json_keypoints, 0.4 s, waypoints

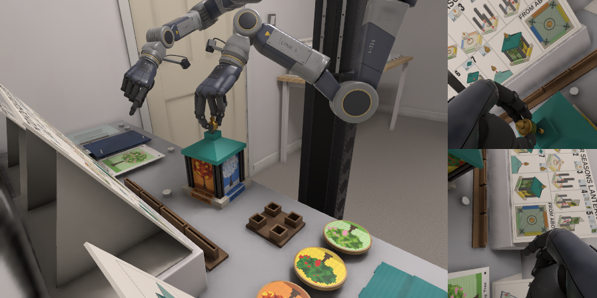R 432 -366 987, 38 -28 -88, 68 73 6, 54, tips 15 0 125, 15 94 126, 7 43 74, -10 40 66, -22 39 60. L 387 -77 982, 1 0 -100, -100 3 -1, 17, tips 16 -30 124, 24 -62 125, 7 -63 125, -10 -43 56, -22 -42 51. Base. Camera 814 391 1204, -63 -65 -42, -69 72 -6
{"right": {"points": [386.6, -332.1, 1092.6, 406.7, -392.9, 984.6, 456.8, -338.5, 988.7], "thumb": [15.0, -0.4, 124.7], "index": [15.2, 93.8, 125.8], "middle": [6.6, 43.4, 73.9], "ring": [-9.7, 40.2, 66.3], "little": [-21.6, 39.0, 59.6]}, "left": {"points": [386.2, -77.2, 1102.3, 368.9, -76.7, 982.1, 405.6, -77.8, 982.5], "thumb": [15.6, -30.5, 124.4], "index": [23.5, -62.1, 125.3], "middle": [6.6, -62.5, 124.9], "ring": [-10.1, -42.7, 55.9], "little": [-21.9, -41.9, 51.0]}, "base": [0.0, 0.0, 0.000]}

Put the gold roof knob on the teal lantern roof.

{"right": {"points": [387.0, -331.6, 1092.5, 407.2, -392.3, 984.5, 457.2, -338.1, 988.6], "index": [15.2, 94.0, 125.7], "middle": [6.6, 44.1, 74.6], "ring": [-9.8, 40.2, 66.4], "little": [-21.4, 39.1, 59.5]}, "left": {"points": [378.7, -87.7, 1105.7, 367.3, -87.7, 985.7, 389.3, -88.0, 985.7], "thumb": [16.2, -45.4, 120.1], "index": [22.7, -54.8, 123.5], "middle": [6.2, -55.1, 122.0], "ring": [-10.2, -43.3, 55.6], "little": [-21.2, -41.2, 51.5]}}
